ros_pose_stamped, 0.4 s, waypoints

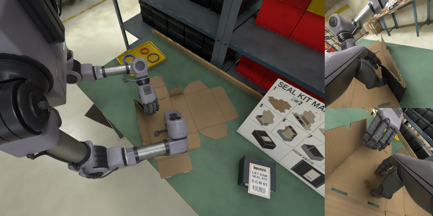R 363 -63 17, 1 0 -100, 10 100 0, 52, tips 15 13 124, 23 79 125, 5 80 125, -14 80 121, -35 80 109. L 273 45 42, -8 -19 -98, -11 98 -18, 37, tips 15 -19 125, 23 -71 126, 5 -71 125, -13 -72 122, -33 -73 109. Base. Camera 275 -452 841, 8 52 -85, 96 -26 -6
right_pose: {position: {x: 0.3633, y: -0.0627, z: 0.0171}, orientation: {x: 0.048, y: 0.999, z: 0.000, w: 0.003}}
right_gripper: {position: 0.0515}
right_thumb: {thumb_x: 0.0146, thumb_y: 0.0128, thumb_z: 0.1240}
right_index: {index_x: 0.0234, index_y: 0.0790, index_z: 0.1251}
right_middle: {middle_x: 0.0050, middle_y: 0.0796, middle_z: 0.1250}
right_ring: {ring_x: -0.0137, ring_y: 0.0796, ring_z: 0.1213}
right_little: {little_x: -0.0350, little_y: 0.0800, little_z: 0.1094}
left_pose: {position: {x: 0.2734, y: 0.0454, z: 0.0421}, orientation: {x: 0.051, y: -0.993, z: 0.092, w: 0.046}}
left_gripper: {position: 0.0371}
left_thumb: {thumb_x: 0.0151, thumb_y: -0.0194, thumb_z: 0.1245}
left_index: {index_x: 0.0227, index_y: -0.0714, index_z: 0.1256}
left_middle: {middle_x: 0.0050, middle_y: -0.0715, middle_z: 0.1254}
left_ring: {ring_x: -0.0130, ring_y: -0.0716, ring_z: 0.1219}
left_little: {little_x: -0.0334, little_y: -0.0727, little_z: 0.1095}
base: {forward: 0.0000, left: 0.0000, turn_left: 0.000}

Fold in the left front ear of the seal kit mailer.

right_pose: {position: {x: 0.3593, y: -0.0653, z: 0.0063}, orientation: {x: 0.048, y: 0.999, z: -0.011, w: 0.000}}
right_gripper: {position: 0.0566}
right_thumb: {thumb_x: 0.0144, thumb_y: 0.0118, thumb_z: 0.1247}
right_index: {index_x: 0.0234, index_y: 0.0830, index_z: 0.1261}
right_middle: {middle_x: 0.0050, middle_y: 0.0824, middle_z: 0.1270}
right_ring: {ring_x: -0.0137, ring_y: 0.0798, ring_z: 0.1213}
right_little: {little_x: -0.0347, little_y: 0.0793, little_z: 0.1093}
left_pose: {position: {x: 0.2714, y: 0.0442, z: 0.0412}, orientation: {x: 0.052, y: -0.993, z: 0.092, w: 0.047}}
left_gripper: {position: 0.0313}
left_thumb: {thumb_x: 0.0162, thumb_y: -0.0249, thumb_z: 0.1240}
left_index: {index_x: 0.0227, index_y: -0.0712, index_z: 0.1256}
left_middle: {middle_x: 0.0050, middle_y: -0.0717, middle_z: 0.1254}
left_ring: {ring_x: -0.0127, ring_y: -0.0722, ring_z: 0.1219}
left_little: {little_x: -0.0338, little_y: -0.0724, little_z: 0.1095}
